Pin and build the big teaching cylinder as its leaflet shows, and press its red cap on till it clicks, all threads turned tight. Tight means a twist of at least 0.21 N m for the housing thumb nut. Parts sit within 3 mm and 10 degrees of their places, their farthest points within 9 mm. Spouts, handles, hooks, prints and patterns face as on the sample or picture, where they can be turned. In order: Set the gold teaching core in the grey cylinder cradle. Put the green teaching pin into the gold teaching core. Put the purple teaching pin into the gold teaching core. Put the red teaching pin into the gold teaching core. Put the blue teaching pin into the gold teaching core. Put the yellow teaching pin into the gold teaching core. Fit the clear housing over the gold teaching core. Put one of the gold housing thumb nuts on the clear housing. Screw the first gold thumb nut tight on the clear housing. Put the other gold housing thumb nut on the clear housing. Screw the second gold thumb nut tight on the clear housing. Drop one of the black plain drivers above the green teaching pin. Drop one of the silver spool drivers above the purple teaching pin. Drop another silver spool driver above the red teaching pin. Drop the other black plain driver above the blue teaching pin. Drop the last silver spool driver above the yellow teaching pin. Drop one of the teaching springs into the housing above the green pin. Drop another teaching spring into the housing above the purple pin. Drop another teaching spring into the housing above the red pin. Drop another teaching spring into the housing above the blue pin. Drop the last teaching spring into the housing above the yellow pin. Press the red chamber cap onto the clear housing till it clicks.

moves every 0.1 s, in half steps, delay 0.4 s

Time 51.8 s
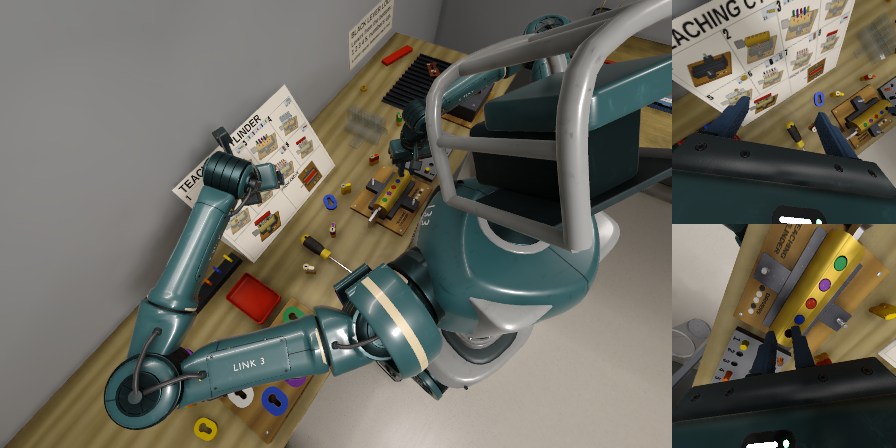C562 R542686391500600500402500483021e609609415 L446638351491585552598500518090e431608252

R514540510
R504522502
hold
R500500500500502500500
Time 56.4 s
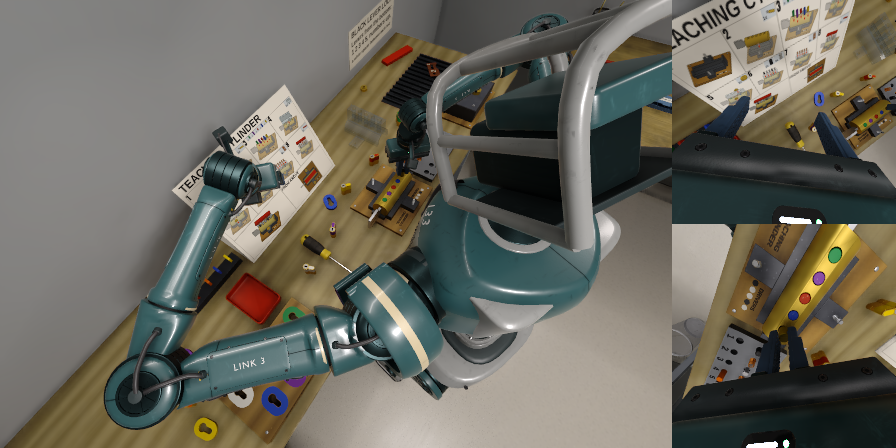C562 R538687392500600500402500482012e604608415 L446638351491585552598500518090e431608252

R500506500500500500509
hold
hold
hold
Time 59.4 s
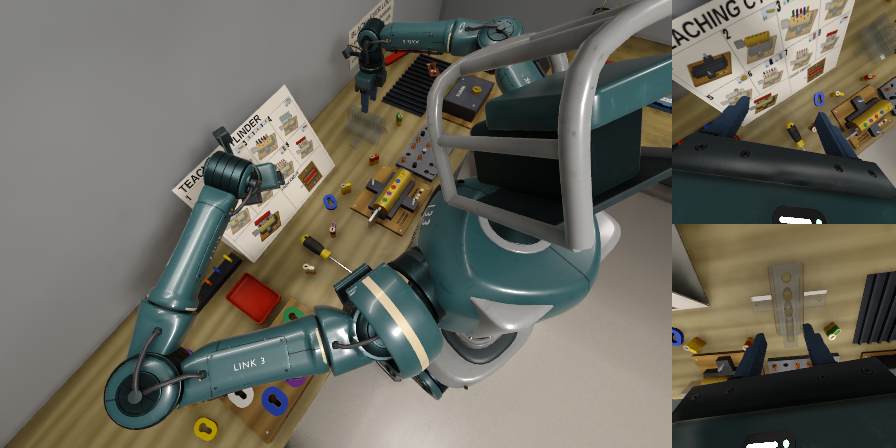C562 R516674450500600499553501585050e579608413 L446638351491585552598500518090e431608252

hold
hold
R502512500500500500488
R502524500
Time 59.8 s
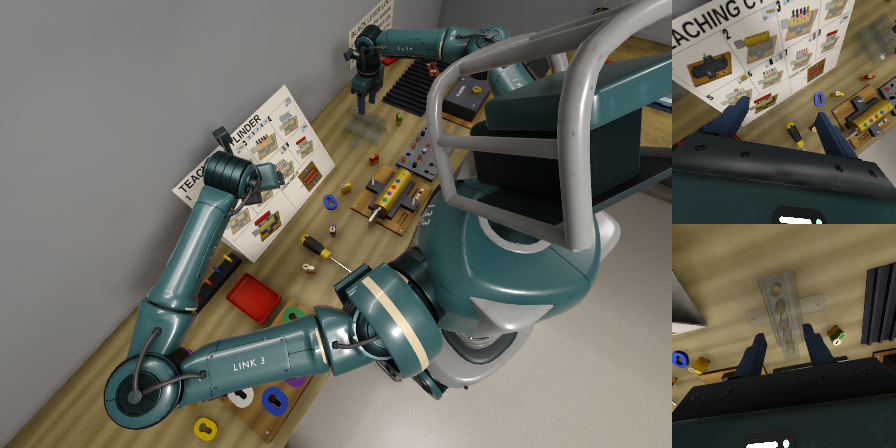C562 R515679453500600500559500580050e577611413 L446638351491585552598500518090e431608252

R502532500e498510500
R500534502e498510498
R500536500
R500534500
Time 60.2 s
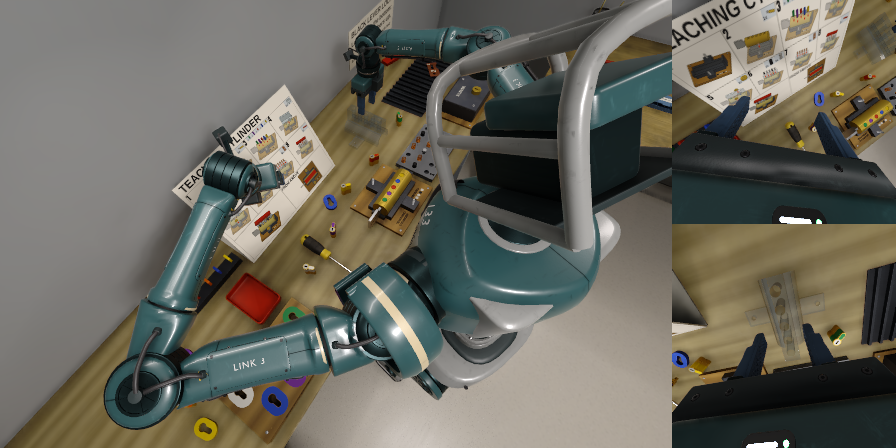C562 R515679453500600500560500580050e577611413 L446638351491585552598500518090e431608252

R500530500
R498524502
R500514500
hold
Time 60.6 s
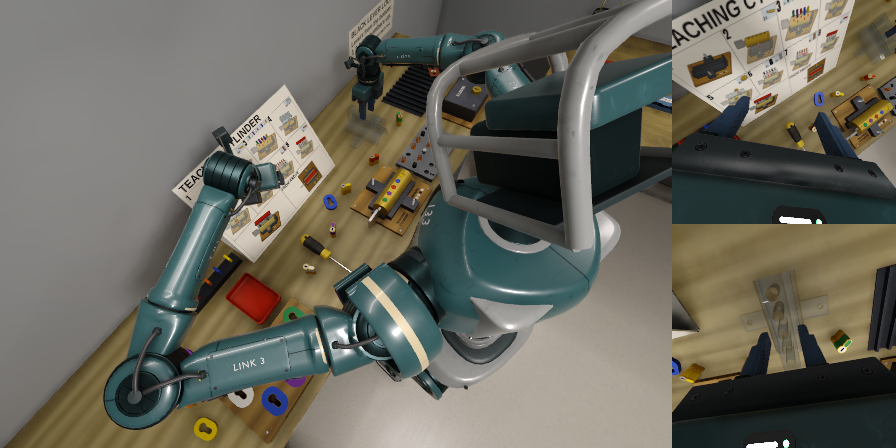C562 R515687453500600500560500580038e576614413 L446638351491585552598500518090e431608252

R500500500
R500500500500500502462
hold
hold
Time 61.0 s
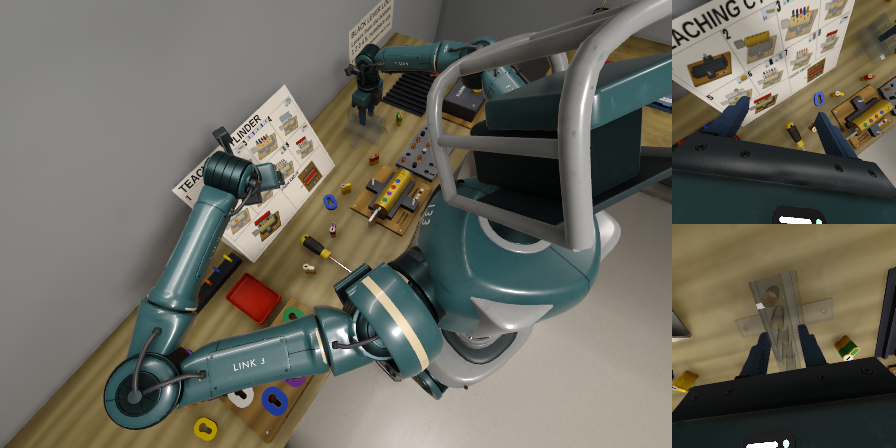C562 R515692453500600500560500580038e575617413 L446638351491585552598500518090e431608252

hold
hold
R500500500500500500500
hold
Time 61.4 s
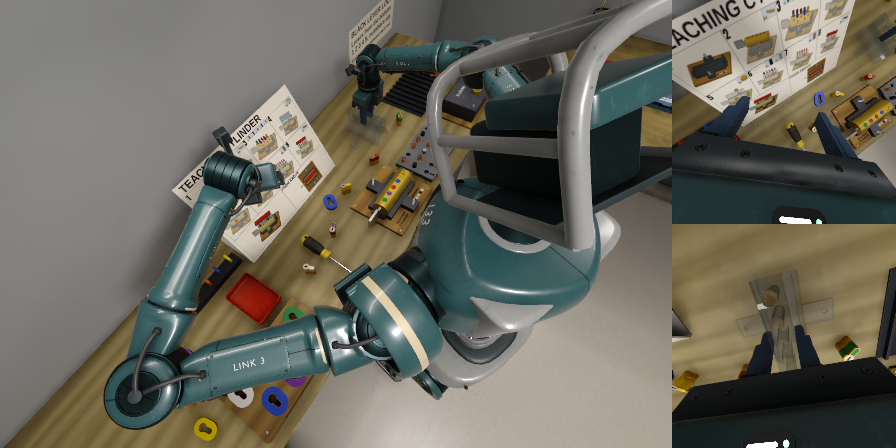C562 R515692453499600500559501580028e576616413 L446638351491585552598500518090e431608252

hold
R500484500
R500466500
R498434500
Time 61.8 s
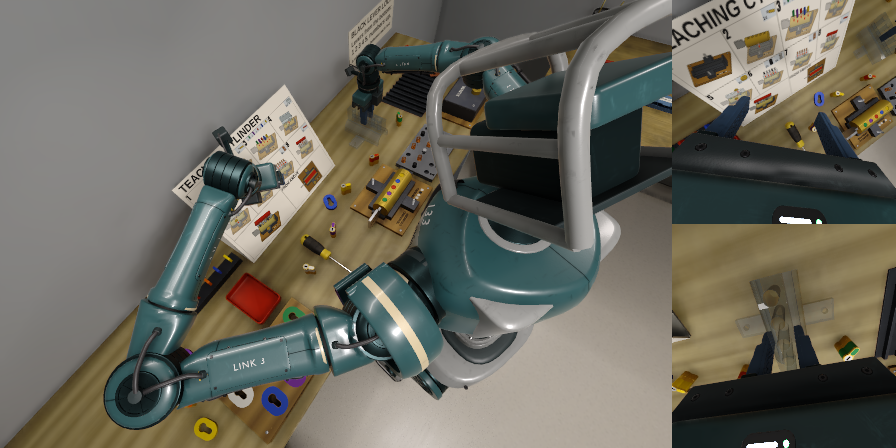C562 R515692453500600501560500580028e576616413 L446638351491585552598500518090e431608252

R502410494500502500500
R506398476500514500500
R511408454500528500500
R519442424500546500500e552438497
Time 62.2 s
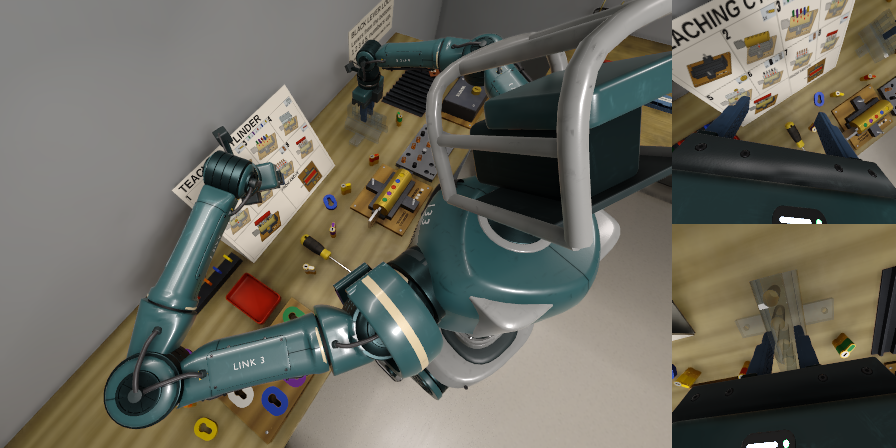C562 R515688453500600500560500580028e576615413 L446638351491585552598500518090e431608252

R524474400500560500500
R526494387498568500500
R526496387498570500500
R526500387498570498500
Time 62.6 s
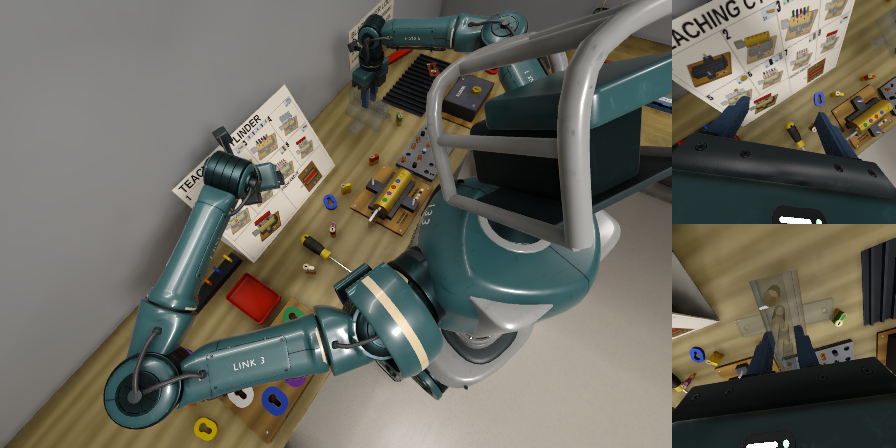C562 R516669446499600501570500571028e582604413 L446638351491585552598500518090e431608252

R526500385498570500500
R524500388498570500500e514460484
R524498390498570500500
R524498390498568498500
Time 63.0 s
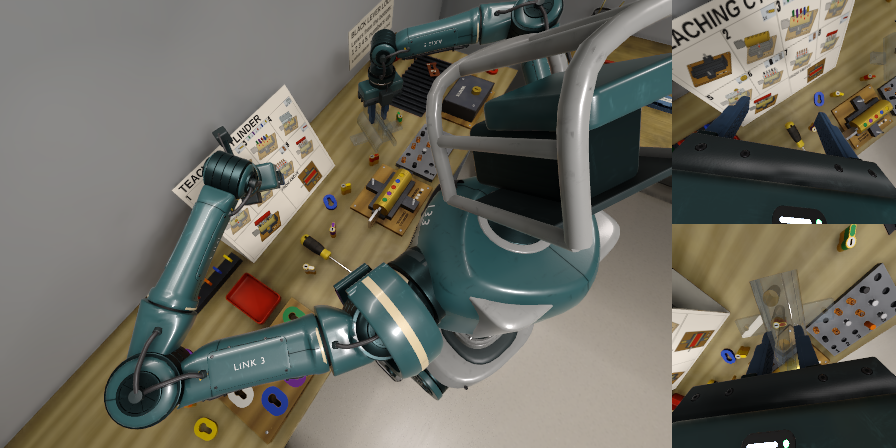C562 R521667423500600501595500530028e593594412 L446638351491585552598500518090e431608252

R526502389498568500500
R522512404500560500500
R517522424500548500500
R507530456498528500500
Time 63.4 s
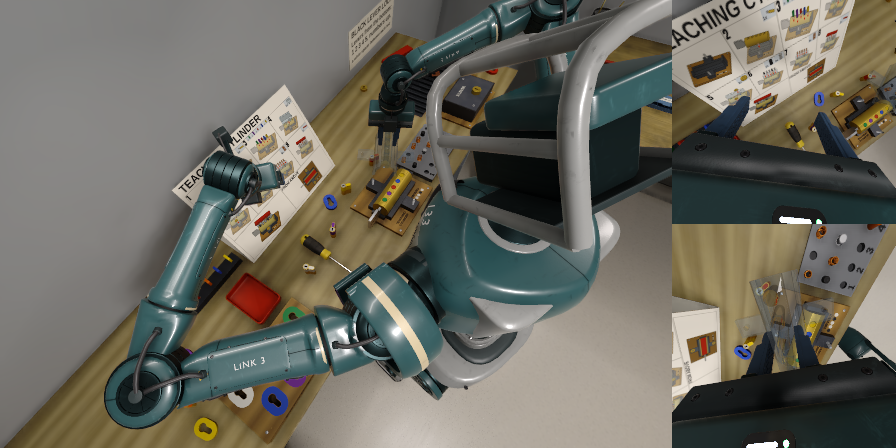C562 R526667400500600501598500481028e596586408 L446638351491585552598500518090e431608252

R504534480498512500500
R500522496
R500506500
hold
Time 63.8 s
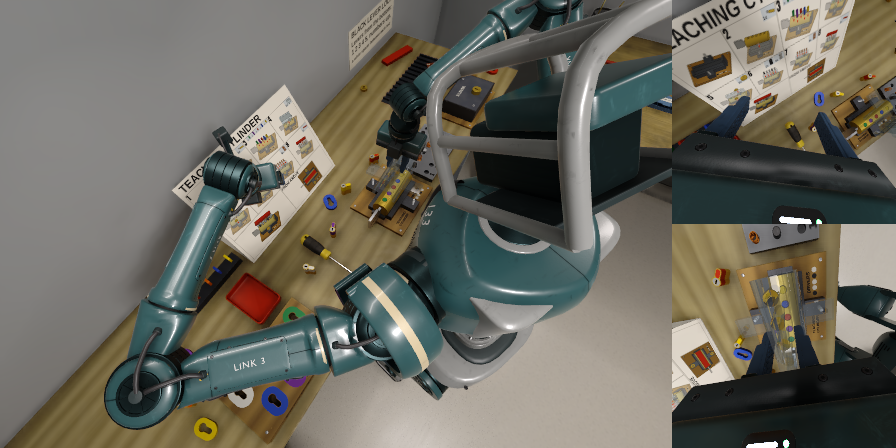C562 R530670383500600501585501447028e593580405 L446638351491585552598500518090e431608252

hold
R500500500
R498502500
R498506500
R498506500500500498500
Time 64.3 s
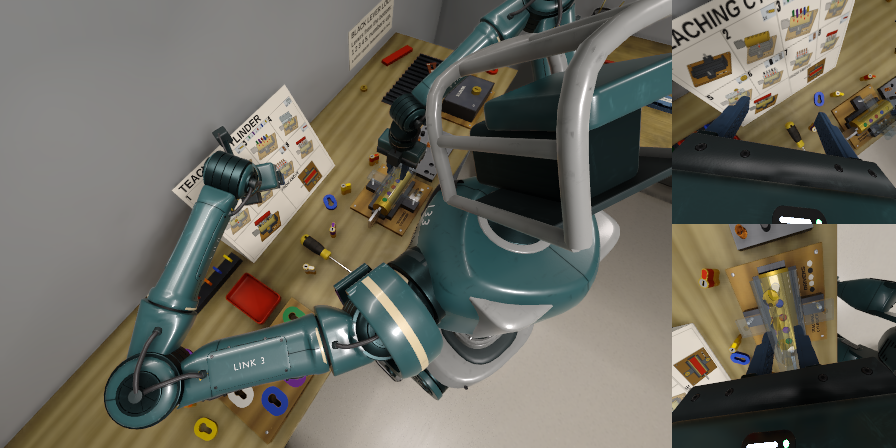C562 R530674381500600500582500443028e590581405 L446638351491585552598500518090e431608252

R498506500
R498506502
R498506502
R500506500
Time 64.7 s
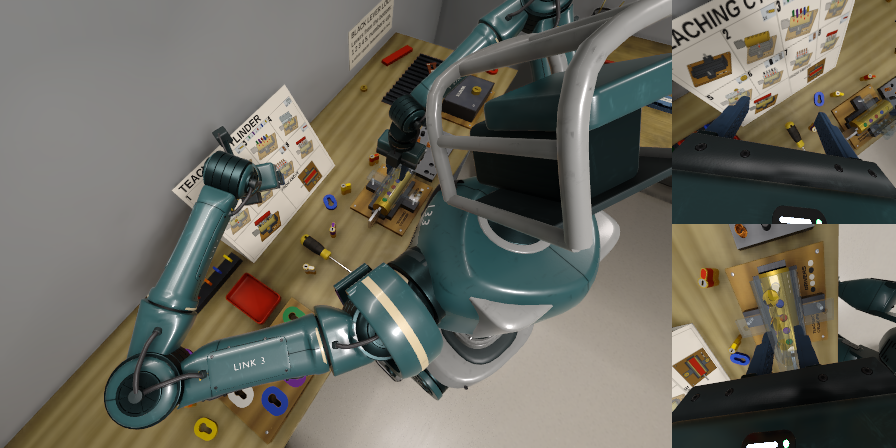C562 R530676381500600500582500443028e589581405 L446638351491585552598500518090e431608252

R500508500
R500510500
R500510500
R500510500
